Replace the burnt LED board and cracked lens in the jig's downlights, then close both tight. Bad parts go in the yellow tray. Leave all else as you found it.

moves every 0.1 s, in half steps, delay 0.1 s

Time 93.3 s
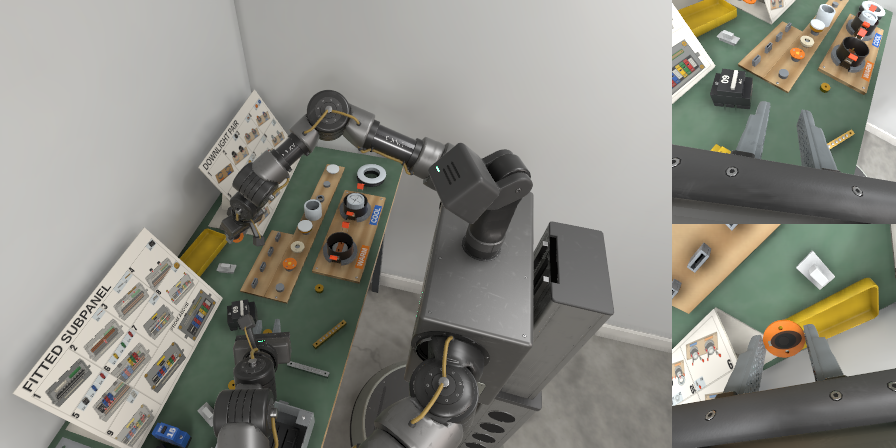C548 R416736451459588523442494419041e491650466 L457720370494554584600500507030e468681250

R418504530516466513500e493542507
R444506520513476510500e493538507
R470504510507486507500
hold
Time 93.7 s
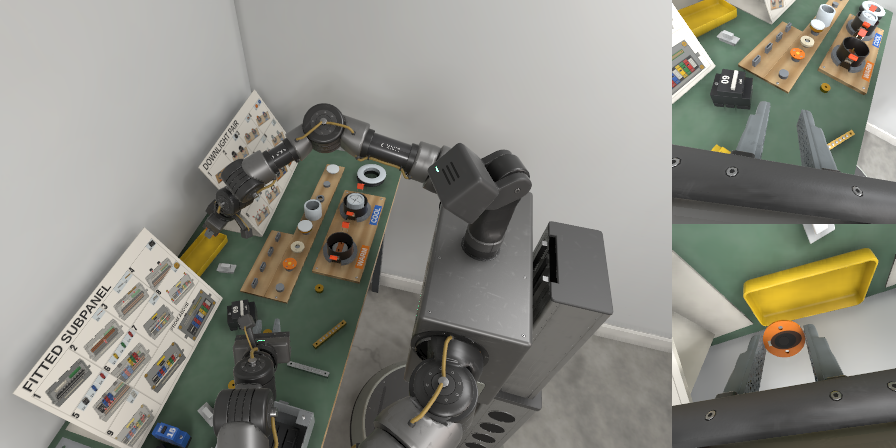C548 R402737457448582522461500408041e489657467 L457720371494554584600500507030e468681250

hold
hold
hold
hold
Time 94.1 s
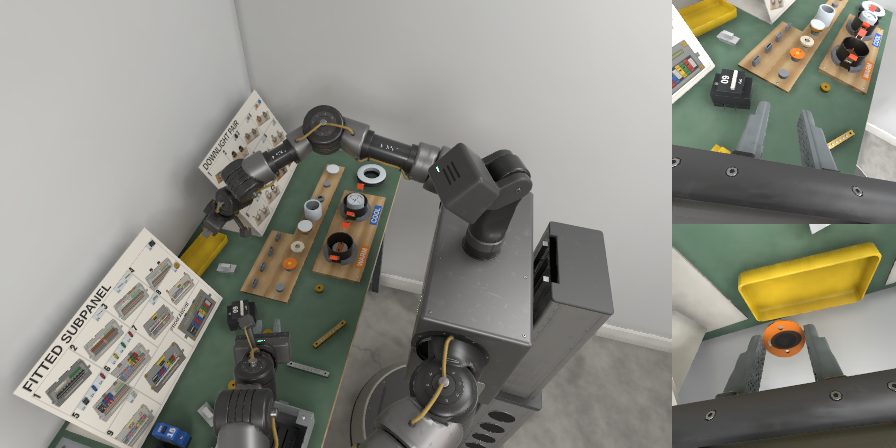C548 R401737457447582522462500408041e489657467 L457720371494554584600500507030e468681250

hold
R487520504
R474542508
R466564509e482566475
R466572511e486574475
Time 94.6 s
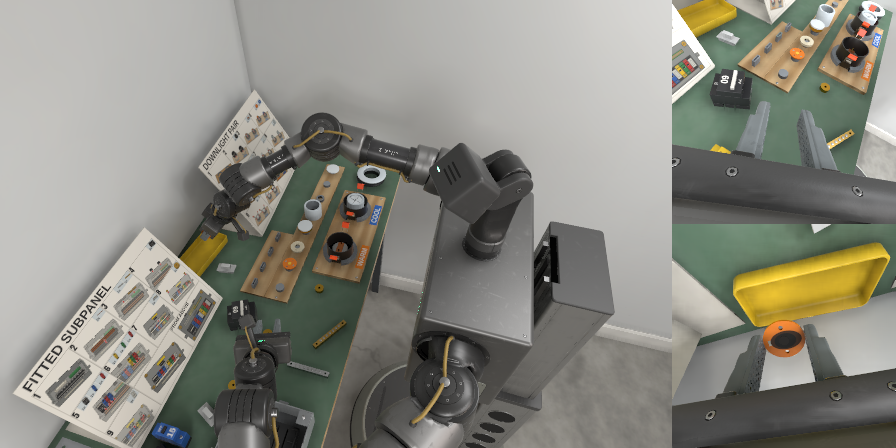C548 R397744458447582522462500408041e487664464 L457720371494554584600500507030e468681250

R479568507e491566482
R493552503
R500538498
R502526500
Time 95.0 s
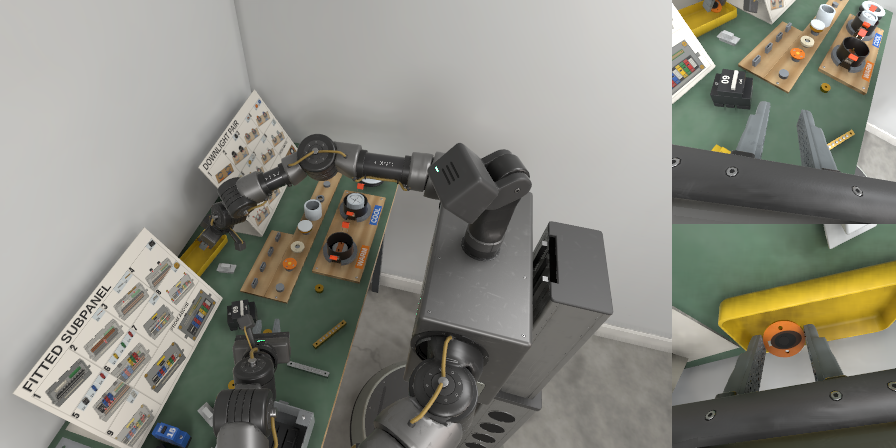C548 R394755459447582522462500408041e485675461 L457720371494554584600500507030e468681250

R500514500
hold
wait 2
R502500500500500500506
hold
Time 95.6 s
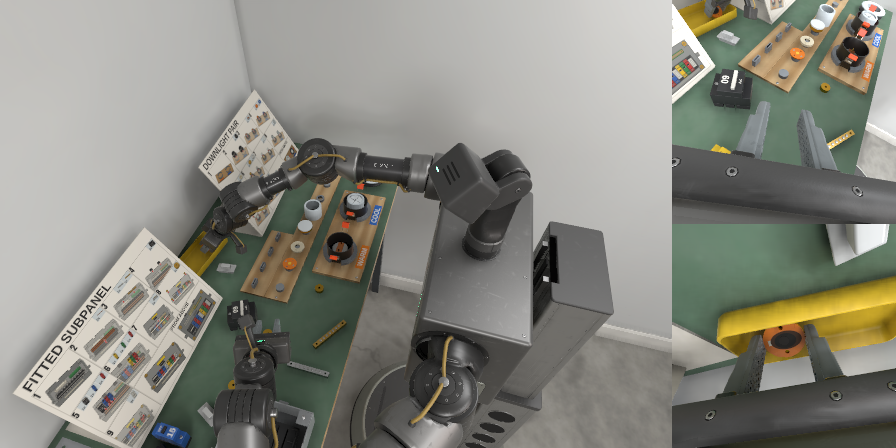C548 R394757459447582522462500408041e485676461 L457720371494554584600500507030e468681250

hold
hold
R500498500
R500486500
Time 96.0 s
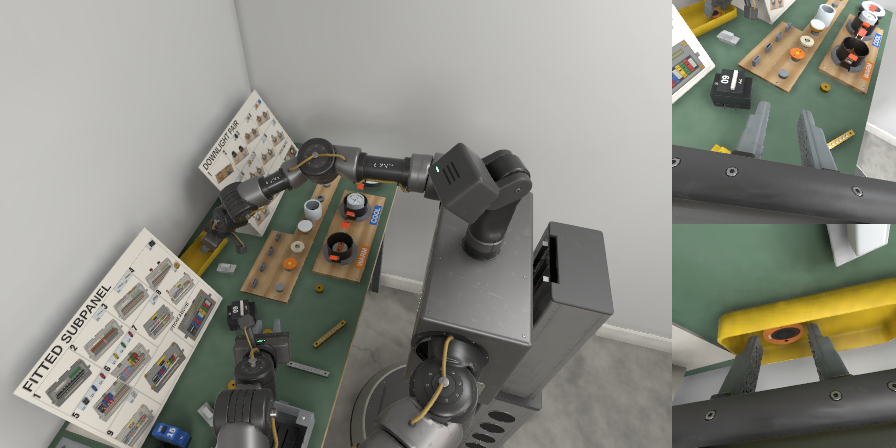C548 R394757459447582522462500408047e485676461 L457720371494554584600500507030e468681250

R500472500500502500500
R500460502498506500500
R502454500494514497500
R506438501487530494500
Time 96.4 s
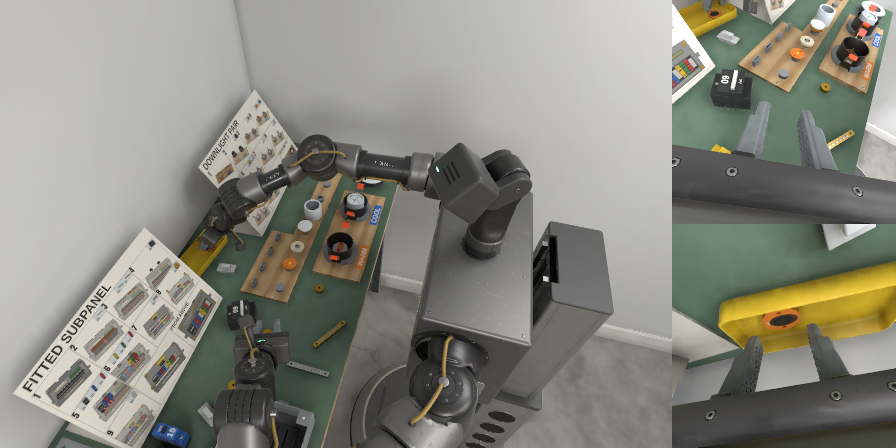C548 R394751459448582523459499409047e485672460 L457720371494554584600500507030e468681250

R517426497479546489500
R549432487474558488500
R585454475472564486500
R610478471474564486500
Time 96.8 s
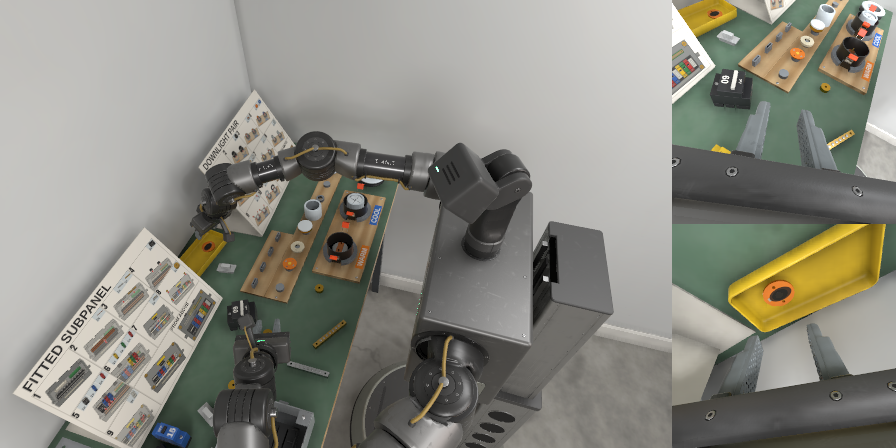C548 R400739457461589525432490428047e485664457 L457720370494554584600500507030e468681250

R620494470474562486506e519462549
R625502467474560486500e522456552
R627502465474562486500e523456548
R627502461474562484500e527460549
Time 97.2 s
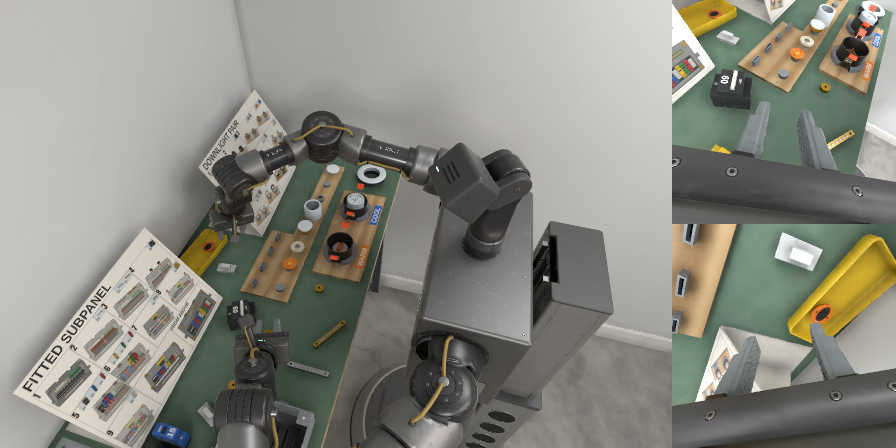C548 R424737451479596521407487465053e489656468 L457720371494554584600500507030e468681250

R627504461472562484500e529460549
R623504462472560484500e533458550
R617504464474558486500e535462550
R594510470479546489500e527484545
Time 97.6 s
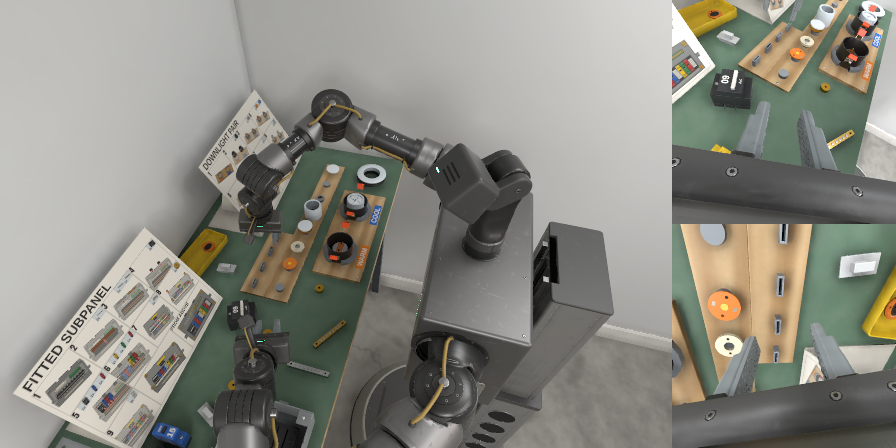C548 R448737443494599508401493509053e496648478 L457720371494554584600500507030e468681250

R566514480485532490500
R536512487491516493500
hold
hold
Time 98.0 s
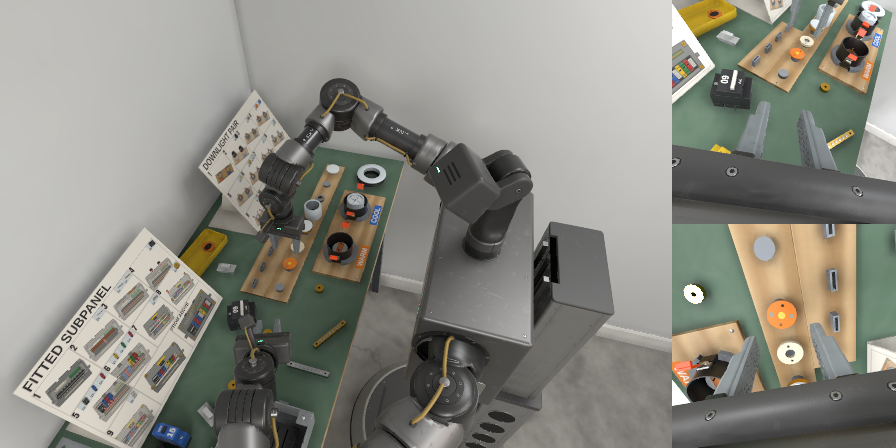C548 R460739439500600500404499528053e498649482 L457720371494554584600500507030e468681250

hold
hold
hold
R500520502500512500500
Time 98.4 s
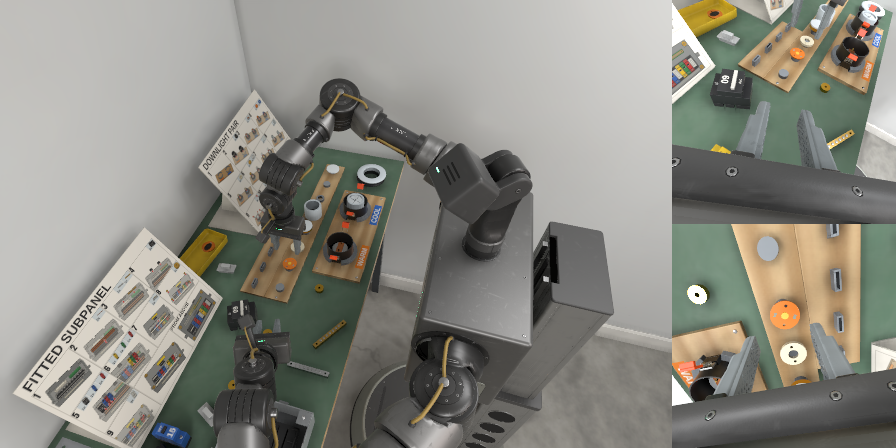C548 R460739439500600500404500528053e498649482 L457720371494554584600500507030e468681250

R500538502500524500500
R500550502500532500500
R498552502500534502500
R500548500500530502500
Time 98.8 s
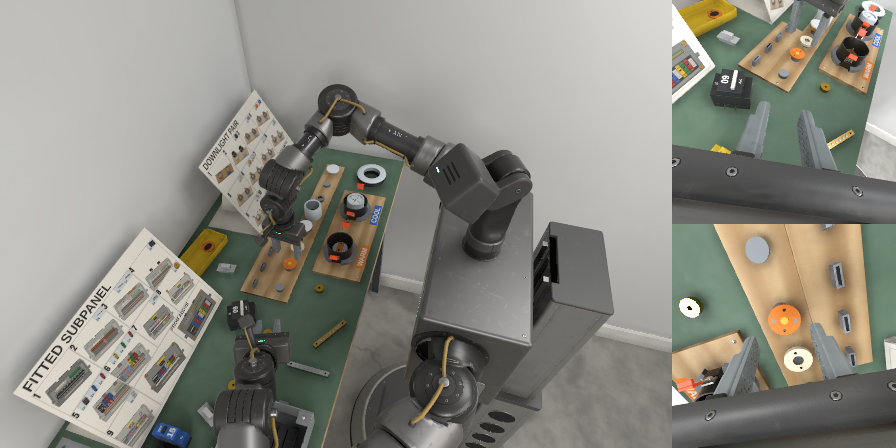C548 R460747440500600500410500544053e496656483 L457720371494554584600500507030e468681250

R500544500500524500500
R500536500500514500500
R500530500
R502518500
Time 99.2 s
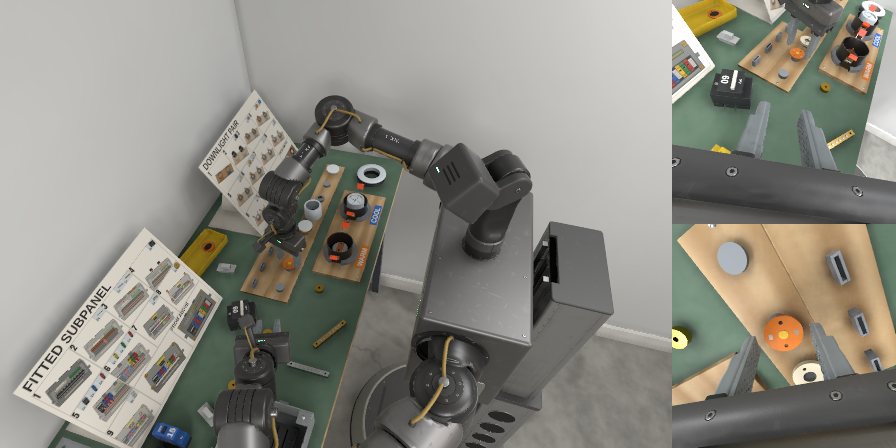C548 R460755440500600500417500556053e495663483 L457720371494554584600500507030e468681250

hold
hold
R500498500500500500497
hold
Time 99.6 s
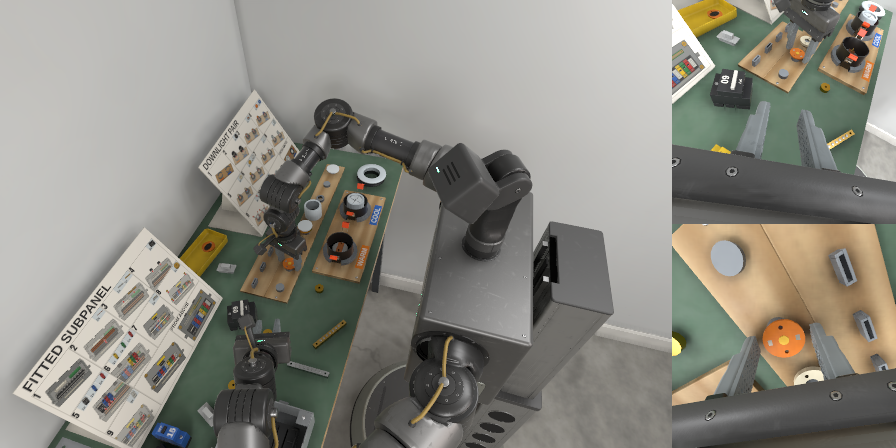C548 R460757440500600500417500556053e495663483 L457720371494554584600500507030e468681250

hold
R500500500500500500497
hold
R500500500500500500497
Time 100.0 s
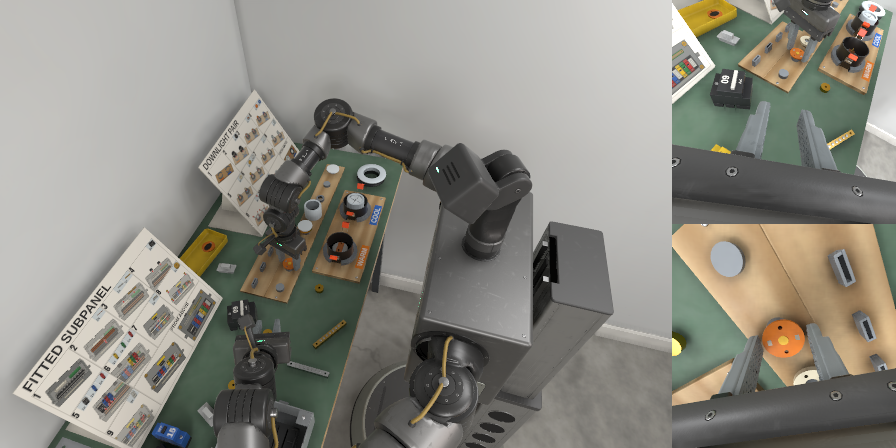C548 R460757440500600500417500556047e495663483 L457720371494554584600500507030e468681250

hold
R500500500500500500497
hold
R502500500500500500497
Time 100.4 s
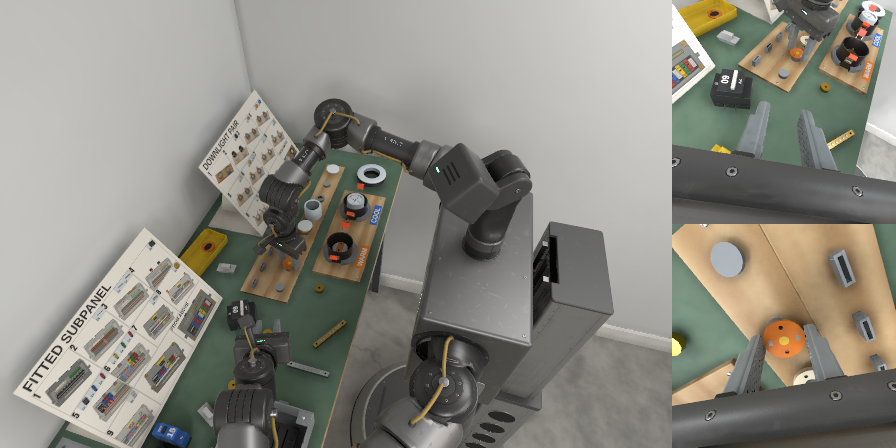C548 R459757440500600500417500556041e495663483 L457720371494554584600500507030e468681250

hold
hold
R500500500500500500497
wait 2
R500482500500498500500
R500462500500496500500
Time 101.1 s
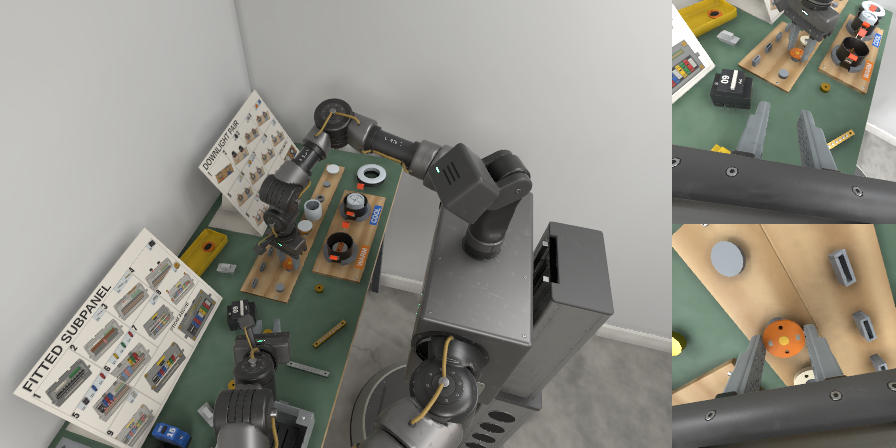C548 R460756440500600500417500556041e495663483 L457720371494554584600500507030e468681250

R504432501500490500500e512444502
R514416504500486500500e522416501
R540422514500482500500e535418520
R571444523500478500500e546442542
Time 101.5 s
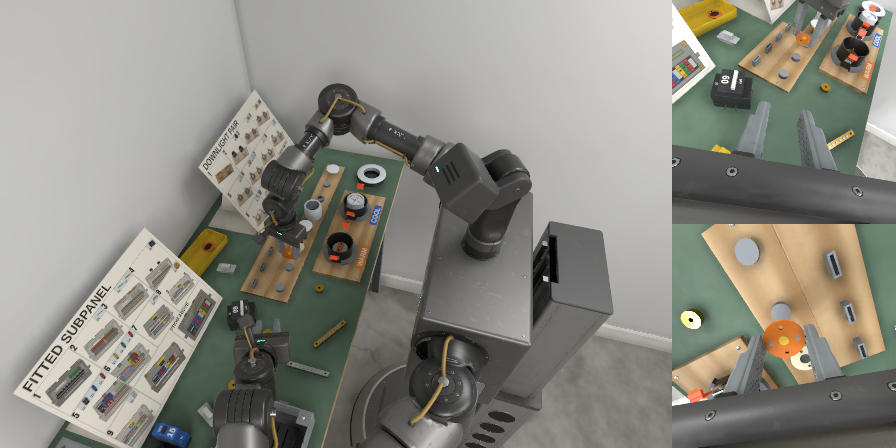C548 R463741441499600500412499548041e500649485 L457720370494554584600500507030e468681250

R596472533500478500500e552470559
R609490539500478500500e555486565
R614500538500480498500e555496565
R608502535500482498500e554496559
